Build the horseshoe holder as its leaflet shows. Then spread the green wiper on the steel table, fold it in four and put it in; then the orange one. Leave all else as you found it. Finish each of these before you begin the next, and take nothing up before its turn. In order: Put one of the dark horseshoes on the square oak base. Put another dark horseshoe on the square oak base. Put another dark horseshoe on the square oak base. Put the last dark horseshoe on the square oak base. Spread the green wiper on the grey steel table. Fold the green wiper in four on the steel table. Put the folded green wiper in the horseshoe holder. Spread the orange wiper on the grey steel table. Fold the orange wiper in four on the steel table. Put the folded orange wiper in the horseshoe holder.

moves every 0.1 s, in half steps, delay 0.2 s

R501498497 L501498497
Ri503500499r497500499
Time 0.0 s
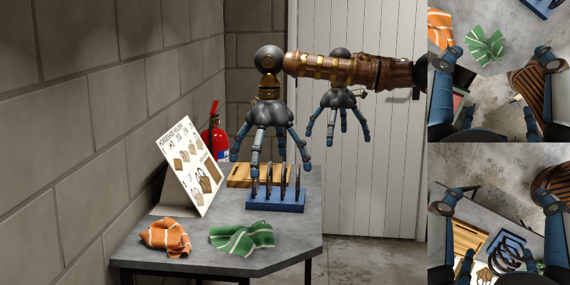C515 R612621704500600500454500411195t500390679i609500679m500609679r391500679e703556653 L536609589500600500546500589195t500610679i610500679m500390679r390500679e636546558

Ri513500494r487500494
Ri523500489r477500489
Ri526500486r474500486
Ri521500486r479500486
Ri514500489r486500489
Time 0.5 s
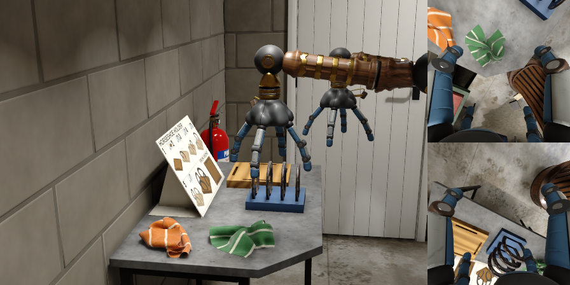C515 R612621704500600500454500411195t500390679i626500672m500609679r374500672e703556653 L536609589500600500546500589195t500610679i610500679m500390679r390500679e636546558

Ri509500492r491500492
hold
hold
Le490512491
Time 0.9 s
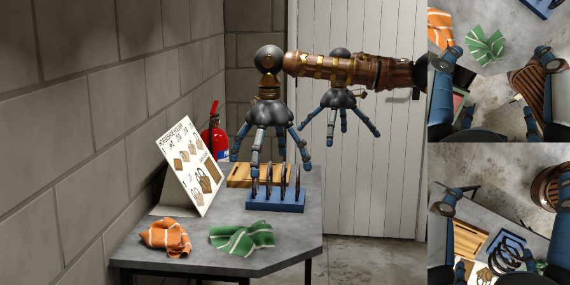C515 R612621704500600500454500411195t500390679i644500659m500609679r356500659e703556653 L536609589500600500546500589195t500610679i610500679m500390679r390500679e636546558

Le482530472
Le476540462
Le474540460
Le472538461
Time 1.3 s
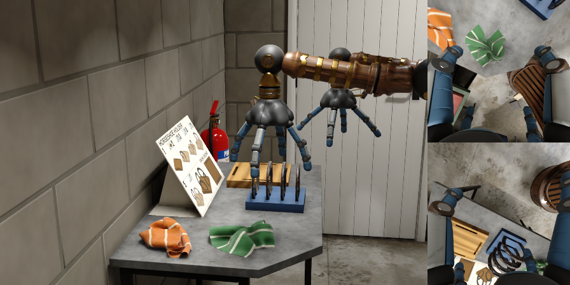C515 R612621704500600500454500411195t500390679i646500657m500609679r354500657e703556653 L536609589500600499546501589195t500610679i610500679m500390679r390500679e635549555

Le472534461
Le470530462
Le469528464
Le469524466
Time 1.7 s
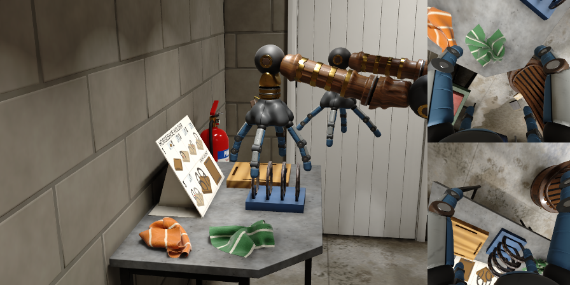C515 R612621704500600500454500411195t500390679i646500657m500609679r354500657e703556653 L536609589500600499546501589195t500610679i610500679m500390679r390500679e629558545

Le469522466
Le470518468
Le469516470
Le469514472
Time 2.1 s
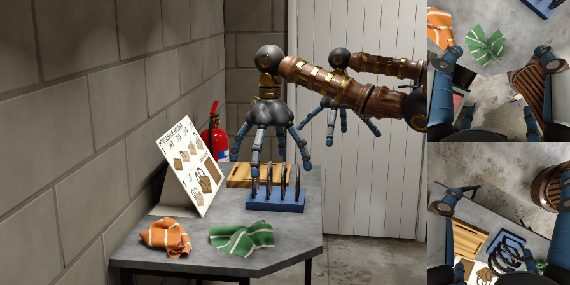C515 R612621704500600500454500411195t500390679i646500657m500609679r354500657e703556653 L536609589500600499546501589195t500610679i610500679m500390679r390500679e623564537

Le469512472
Le470510474
Le473510476
Le473508477
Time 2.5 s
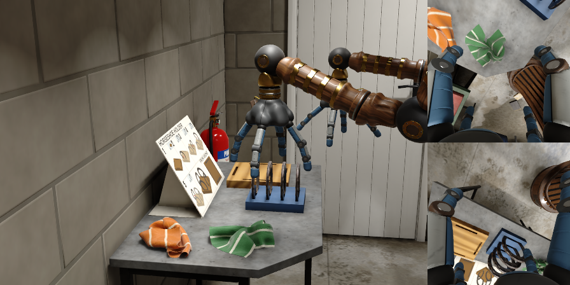C515 R612621704500600500454500411195t500390679i646500657m500609679r354500657e703556653 L536609589500600499546501589195t500610679i610500679m500390679r390500679e617568529

Le474506479
Le472504480
Le472504480
Le475504481
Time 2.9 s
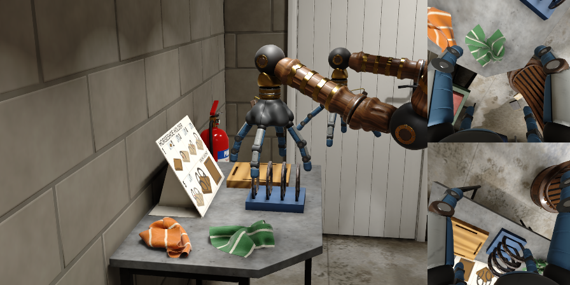C515 R612621704500600500454500411195t500390679i646500657m500609679r354500657e703556653 L536609589500600499546501589195t500610679i610500679m500390679r390500679e612570523

Le475502483
Le475500483
Le475500483
hold
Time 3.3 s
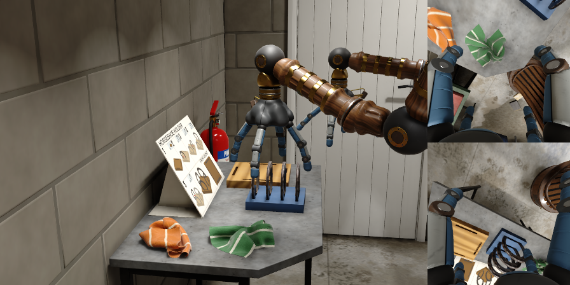C515 R612621704500600500454500411195t500390679i646500657m500609679r354500657e703556653 L536609589500600500546501589195t500610679i610500679m500390679r390500679e606572518

hold
L501498497
hold
hold
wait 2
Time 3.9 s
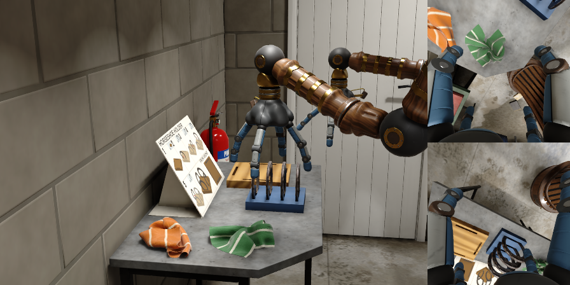C515 R612621704500600500454500411195t500390679i646500657m500609679r354500657e703556653 L536609589500600500546500589195t500610679i610500679m500390679r390500679e604572516

L500496500e489498499
L499492503503500501500e485496499
L498490505e485496501
L498490507503500501500e484494501
L496488508503500501500e480494498
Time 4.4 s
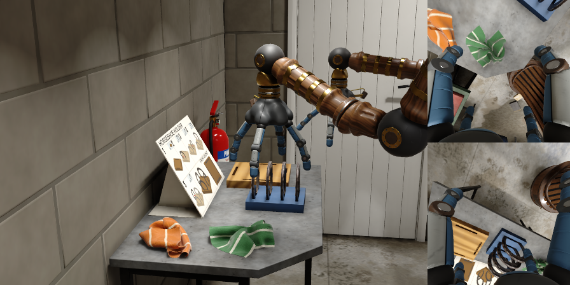C515 R612621704500600500454500411195t500390679i646500657m500609679r354500657e703556653 L536608590500600501546500589195t500610679i610500679m500390679r390500679e602572515

L497488510504500501500e478494497
L497488510504500501500e475494496
L496488508503500501500e473494494
L496488506503502501500e470492491
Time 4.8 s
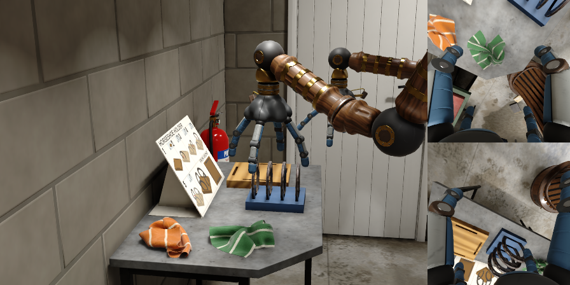C515 R612621704500600500454500411195t500390679i646500657m500609679r354500657e703556653 L535606592499600503546498589195t500610679i610500679m500390679r390500679e599571514

L498490505e469492489
L499492503503500501500e470492487
Le470494485
L501500496e469494483
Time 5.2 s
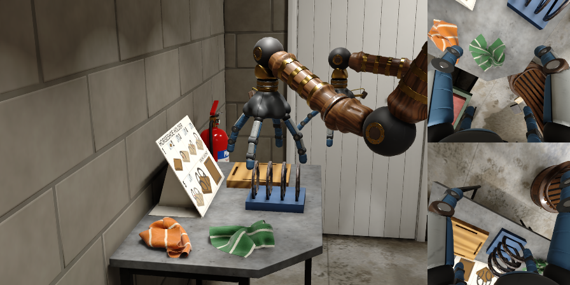C515 R612621704500600500454500411195t500390679i646500657m500609679r354500657e703556653 L534604594498600504546498589195t500610679i610500679m500390679r390500679e593570512

L502504493499500498500e469494483
L503506490e471492482
L504506488499500498500e473494482
L506508485497500499500e475494483
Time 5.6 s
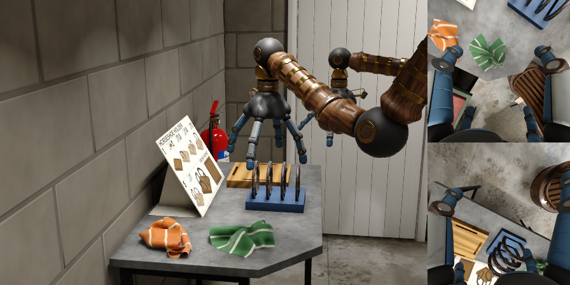C515 R612621704500600500454500411195t500390679i646500657m500609679r354500657e703556653 L534605594498600503546498589195t500610679i610500679m500390679r390500679e587570507

L506510485497500497500e478494484
L506510485e480494486
L506510485497500499500e483496487
L506508485497500499500e486496490
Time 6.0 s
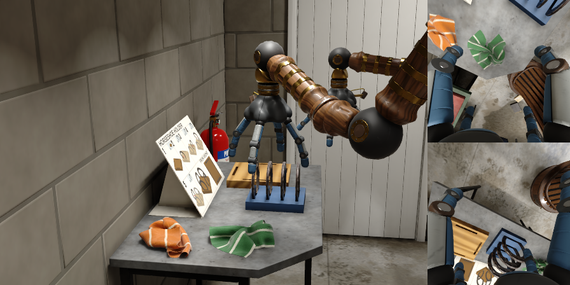C515 R612621704500600500454500411195t500390679i646500657m500609679r354500657e703556653 L535607592499600501546499589195t500610679i610500679m500390679r390500679e583569503

L504506488e487494494
L503504490499498498500e490494497
Le492496501
hold
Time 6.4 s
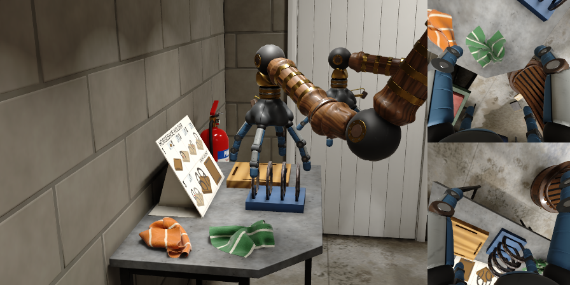C515 R612621704500600500454500411195t500390679i646500657m500609679r354500657e703556653 L536609589499600500546500589195t500610679i610500679m500390679r390500679e580569499

hold
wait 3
L502498493
hold
hold
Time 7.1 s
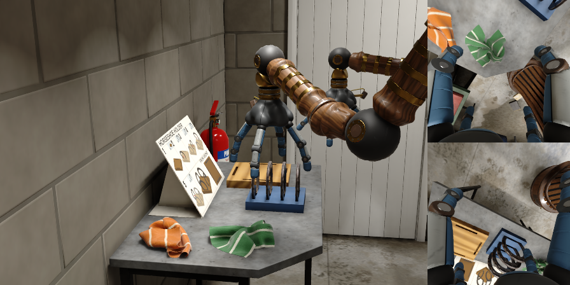C515 R612621704500600500454500411195t500390679i646500657m500609679r354500657e703556653 L536609589500600500545500589195t500610679i610500679m500390679r390500679e580569499

L501498497
B502497502
B507489508
B514479515
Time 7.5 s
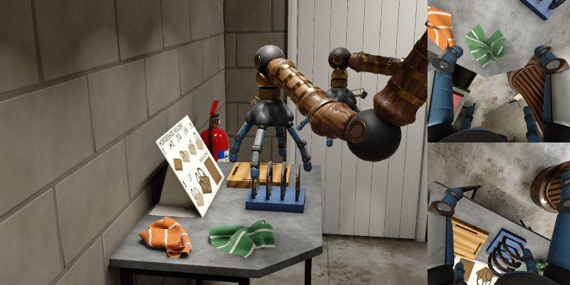C515 R612621704500600500454500411195t500390679i646500657m500609679r354500657e703556653 L536609589500600500545500589195t500610679i610500679m500390679r390500679e580569498

B520469521
B526461526
B530456531
B533452534
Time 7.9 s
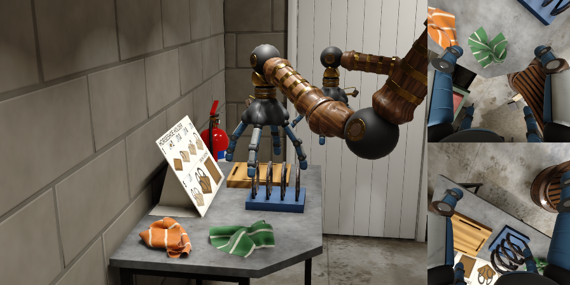C515 R603620710500600500458500409195t500390679i646500657m500609679r354500657e696556664 L532609592500600500542500591195t500610679i610500679m500390679r390500679e580569505

R502496495 B533451535
B533451535
B532454534
B529458531
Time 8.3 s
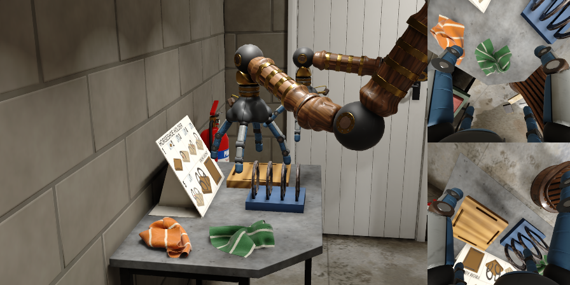C515 R580621728500600500467500405195t500390679i646500657m500609679r354500657e678556690 L522609603500600500532500595195t500610679i610500679m500390679r390500679e578569520

B524464526
B519471520
B513480514
B506490507
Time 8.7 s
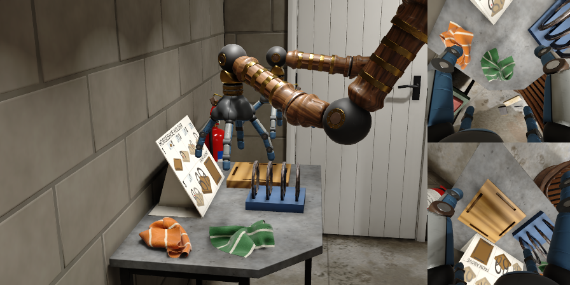C515 R558621740500600500477500403195t500390679i646500657m500609679r354500657e659556712 L511609611500600500523500597195t500610679i610500679m500390679r390500679e576569533

hold
hold
hold
hold
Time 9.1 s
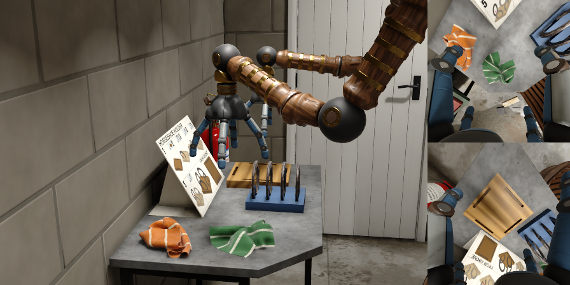C515 R551621744500600500479500402195t500390679i646500657m500609679r354500657e653557718 L508609613500600500520500598195t500610679i610500679m500390679r390500679e575569537

hold
hold
hold
hold
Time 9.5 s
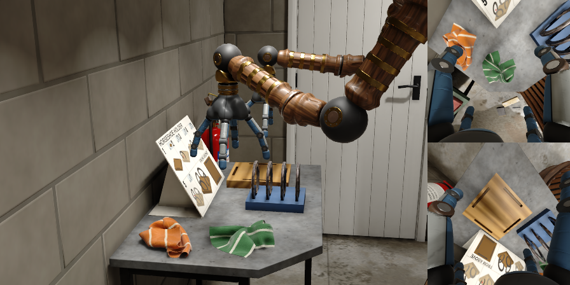C515 R552621743500600500479500402195t500390679i646500657m500609679r354500657e653556718 L509609612500600500520500598195t500610679i610500679m500390679r390500679e574569537

hold
hold
L501498497
hold
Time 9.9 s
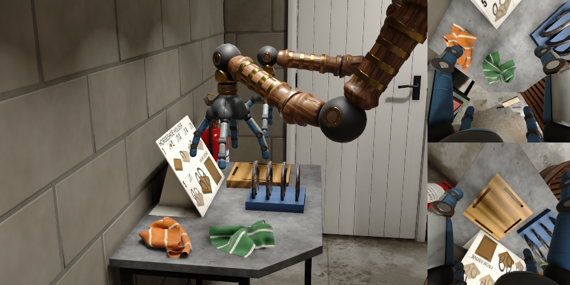C515 R552621743500600500479500402195t500390679i646500657m500609679r354500657e653556718 L509609612500600500520500598195t500610679i610500679m500390679r390500679e575569537

Re493504504 Le491504503
hold
Re494510508 Le489510504
Re494514508 Le487514505
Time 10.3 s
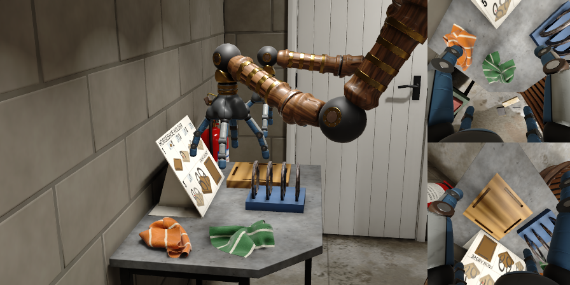C515 R551621743500600500479500402195t500390679i646500657m500609679r354500657e653557718 L508609612500600500520500598195t500610679i610500679m500390679r390500679e574569537

R503496497e492516509 Le484516503
Re493516511 L501496497e475510494
R501496497e493518511 Le459504480
Re491520511 Le450500473
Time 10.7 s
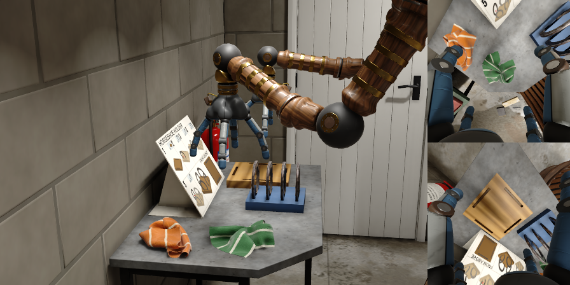C515 R552621743500600500479500402195t500390679i646500657m500609679r354500657e653560719 L508609612500600500520500598195t500610679i610500679m500390679r390500679e573573537

Re491522511 Le450498471
Re491522511 Le449498475
Re492524513 Le452498478
Re492524513 Le453500480
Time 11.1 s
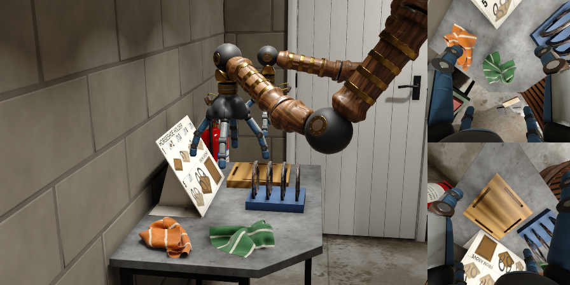C515 R551621743500600500479500402195t500390679i646500657m500609679r354500657e653565721 L508609612499600499520501598195t500610679i610500679m500390679r390500679e564574531

Re490524514 Le456500483
Re490524514 Le458500487
Re489524512 Le460500488
Re489524512 Le463500490
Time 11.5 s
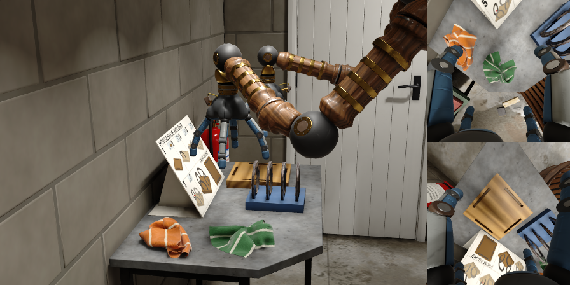C515 R552621743500600500479500402195t500390679i646500657m500609679r354500657e652571723 L509609612500600499520501598195t500610679i610500679m500390679r390500679e555575526

Re489522512 Le465500491
Re489520512 Le468500494
Re489520512 Le471500495
Re489518512 Le473500496
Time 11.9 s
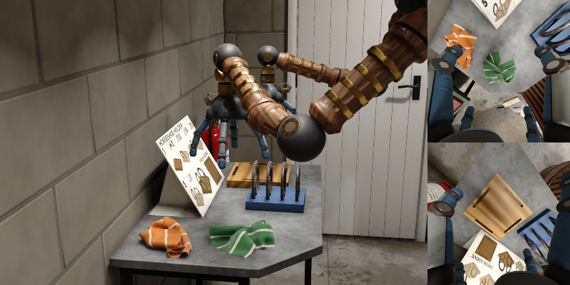C515 R551621743500600500479500402195t500390679i646500657m500609679r354500657e651577726 L508609612500600500520501598195t500610679i610500679m500390679r390500679e547576523

Re489516512 Le478502497
R501500497e489516510 Le480500498
Re490514508 Le482500498
Re490512508 L501500497e485500499
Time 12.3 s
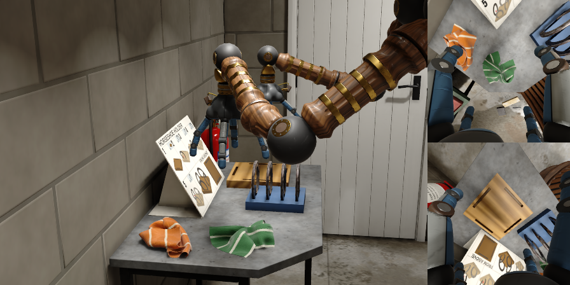C515 R552621743500600500479500402195t500390679i646500657m500609679r354500657e650581728 L508609612500600500520500598195t500610679i610500679m500390679r390500679e542576521

Re492508507 Le487500500
hold
Re493504504 Le492500503
R503500497
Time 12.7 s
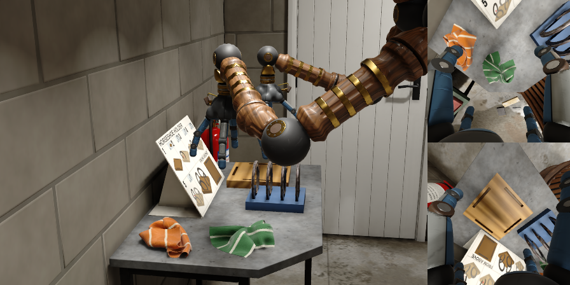C515 R551621743500600500479500402195t500390679i646500657m500609679r354500657e649584729 L508609612500600500520500598195t500610679i610500679m500390679r390500679e539577520

hold
hold
hold
R504498492500504500500t500503500m500498500e497498503 L504498492500508500500t500497500i497500500m500503500r503500500e488482489
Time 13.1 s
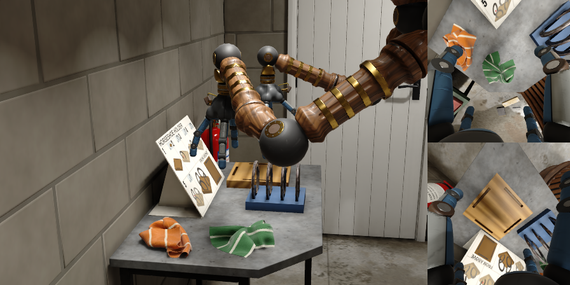C515 R552621743500600500479500402195t500390679i646500657m500609679r354500657e649585730 L508609612500600500520500598195t500610679i610500679m500390679r390500679e538577520

R506496485500508500500t500509500m500492500e500494506 L507496489500516500500t500492500i491500500m500509500r509500500e479466475
R506496481500510500500t500512500m500488500e503492508 L509494484500522500500t500488500i488500500m500512500r512500500e477460470
R506496481500512500500t500510500m500489500e503492508 L509494482502524499500t500490500i489500500m500511500r511500500e478456467
R507496483500512500500t500507500m500489500e502492506 L510494480502528499500t500492500i489500500m500511500r511500500e478454465
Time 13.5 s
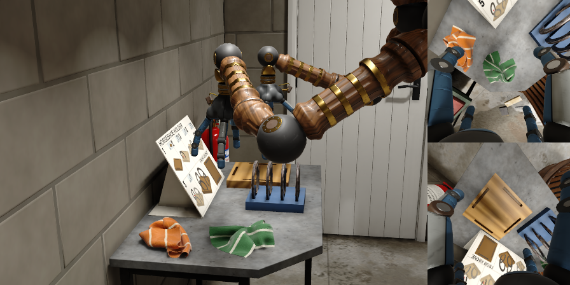C515 R552621742500600500476500403192t500394679i646500657m500606679r354500657e650585730 L509609612500600499526501596192t500606679i606500679m500394679r394500679e536573517

R507496483500510500500t500505500m500489500e503492508 L512492479500532500500t500495500i489500500m500511500r511500500e480450467
R509494478500514500500t500505500m500489500e506488511 L513492477499532498500t500495500i489500500m500511500r511500500e480448467
R510494473500518500500t500506500m500489500e509482514 L514492478501532497500t500494500i489500500m500511500r511500500e481446469
R509496470500518500500t500507500m500489500e508480516 L511492477502534499500t500492500i489500500m500511500r511500500e483446468
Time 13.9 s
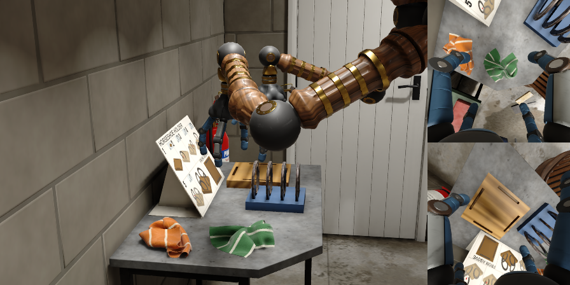C515 R553621738500600500468500405165t500406679i646500657m500591679r354500657e652583731 L511608608499600500547501588165t500594679i591500679m500409679r409500679e531563509

R509494470500518500500t500508500m500489500e508478516 L511490477500534500500t500492500i489500500m500511500r511500500e486448471
R511494471498518501500t500508500m500489500e508478516 L511492477499532498500t500491500i488500500m500512500r512500500e492464477
R509494471498518501500t500508500m500489500e506476517 L512492479501532497500t500491500i488500500m500512500r512500500e498480482
R509496471500518500500t500508500m500488500e504476518 L514492478502534499500t500491500i488500500m500512500r512500500
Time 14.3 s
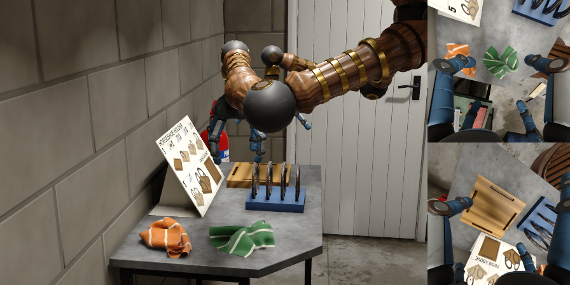C515 R555620732500600501455501411143t500415679i646500657m500578679r354500657e655579735 L513606603499600500568501573143t500585679i577500679m500423679r423500679e527551501

R509494471500518500500t500508500m500488500e504474518 L511492477500534500500t500491500i490500500m500510500r510500500
R509494470498518501500t500508500m500488500e504472518 L511492477500532500500t500491500i495500500m500505500r505500500
R511494471498518501500t500509500m500487500e501470516 L511492477500532500500t500489500i496500500m500504500r504500500
R511494471498518501500t500511500m500487500e499470517 L514494478499534498500t500494500i499500500m500501500r501500500
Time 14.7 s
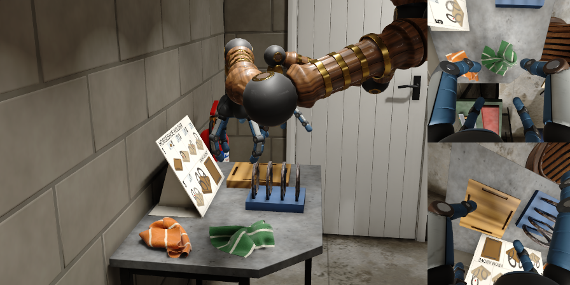C515 R556619727500600501442500418119t500425679i646500657m500564679r354500657e657574738 L516605599500600500585500553118t500574679i564500679m500436679r436500679e527548496

R509494471500518500500t500512500m500487500e498468518 L514494478499534498500t500494499i488500498m500512498r512500498
R509496471499518498500t500512500m500487500e496468518 L512492479500532500500t500498500i499500500m500501500r501500500
R509494471497518499500t500513500m500487500e496466518 L511492477500532500500t500496499i496500499m500504499r504500499
R509494470498518501500t500513499m500487499e498466518 L511492477500534500500t500497501i505500501m500495501r495500501
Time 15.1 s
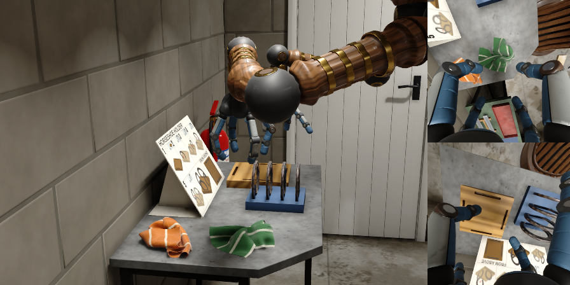C515 R558618720500600501431500428091t500438679i646500657m500549679r354500657e659568742 L518603595500600500596500529103t500564679i559500679m500441679r441500679e528545491

R511494471500518500500t500513499m500486499e495464516 L511492477500534500500t500498500
R511494471500518500500t500513500m500487500e493466515 L514492478500532500500
R511496471498516501500t500511500m500488500e494486506 L514492478500532500500i501500500r499500500
R509496471498518501500t500511500e494502500 L511492477500532500500
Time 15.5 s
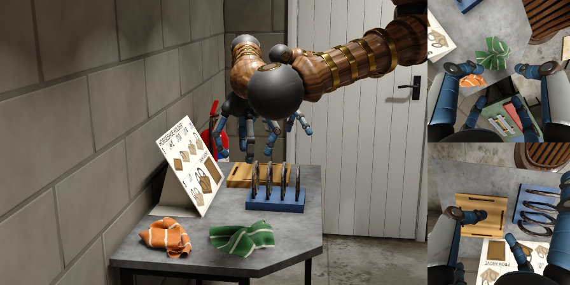C515 R560618715500600500421500438060t500454679i646500657m500533679r354500657e659560746 L520602590500600500600500504099t500560679i559500679m500441679r441500679e529543486

R509494471500518500500t500512500m500494499e489492504 L511492477500534500500
R509494470500518500500t500512500m500496500e487476511 L512494479499534498500
R509496471500518500500t500512500m500497500e489484506 L512494479499532498500
R509496471500518500500t500502498i499500501m500493497r501500501e491504499 L514492478499532498500
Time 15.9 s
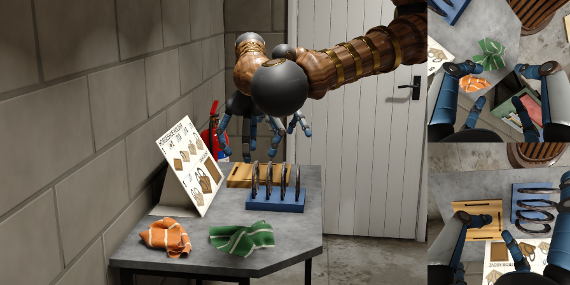C515 R562617708500600500413500450033t500469679i646500657m500522679r354500657e658557747 L523600586499600500598501478100t500560679i559500679m500440679r441500679e530540482

R511496471500518500500t500509495i496500504m500483491r504500504 L513492477500534500500
R511496469498518501500t500501500i500500501m500499500r500500501 L511492477500534500500
R509496470500518500500t500507498i497500502m500494497r503500502e486492503 L511492477499532498500
R507498472500518500500t500510495i495500504m500489493r505500504e483470512 L511494477499532498500
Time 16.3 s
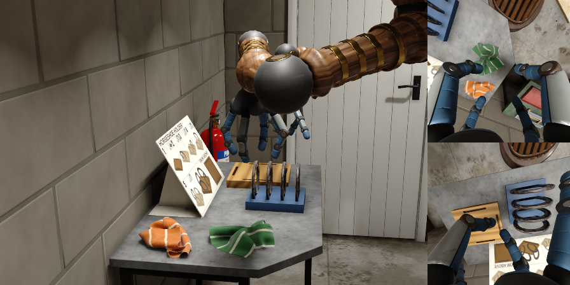C515 R564616703500600500407500463015t500479677i645500658m500513676r355500658e657556748 L525599581500600500589500454100t500560679i559500679m500440679r441500679e532538477

R507498472500518500500t500498502i502500498m500507503r498500498e484484508 L512494479500534500500
R509500470499518498500t500496502i506500495m500506503r494500495e487510498 L512492479500534500500
R511502469499516498500t500494505m500513507e485518493 L511490477499532498500
R510504467500516500500e487518492 L513492477499532498500
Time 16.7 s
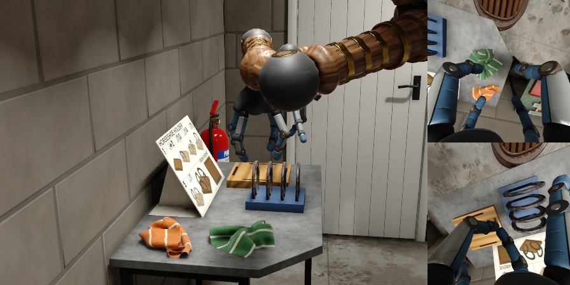C515 R565616697500600501403500477000t500487674i638500664m500506672r362500664e655554749 L527598577501600500573499432100t500560679i559500679m500440679r441500679e533536473

R510504467500516500500i502500498r498500498e487516494 L514494478500534500500
R508504468500516500500e482496502 L512492479500534500500
R508506468500514500500i501500499r499500499e477480508 L512492479499532498500
R508508468500514500500i503500497r497500497e480492503 L512494479499532498500
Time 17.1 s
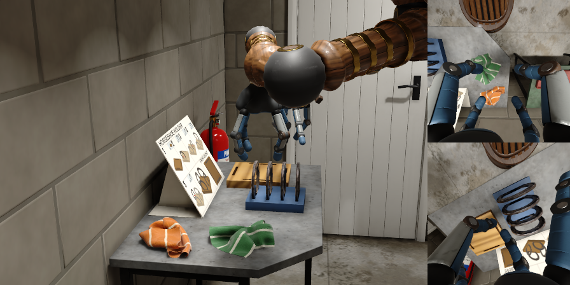C515 R567617690500600500401500490018t500481679i645500659m500518679r355500659e653558747 L530596572501600499553499415100t500560679i559500679m500440679r441500679e535533469

R507508466498516501500e484512495 L512494479500532500500
R507510466498514501500 L514492478500532500500
R508512468500514500500 L514492478499534498500
R508512468500514500500 L512492479497534499500
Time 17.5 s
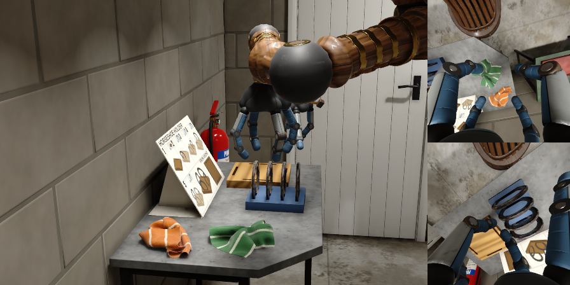C515 R568619683500600500400500502018t500481679i644500660m500519679r356500660e650556747 L532595568501600499530499405100t500560679i559500679m500440679r441500679e537531465

R506510468500514500500 L512492479498532501500
R506508473500512500500 L512492479500532500500
R507506478500508500500 L512494479499532498500e509488484
R506506481500506500500e489502498 L511494482499528498500e508486487
